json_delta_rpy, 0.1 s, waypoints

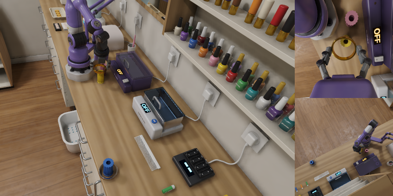R 133 -27 102, -20 22 -95, 84 54 -5, 65. Camera 568 -830 742, -15 73 -67, 94 32 13

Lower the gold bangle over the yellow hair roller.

{"arm": {"position": {"x": -0.7, "y": 9.2, "z": 0.0}, "rotation": {"roll": 2.1, "pitch": -0.1, "yaw": 9.0}, "grip": 0.68}}
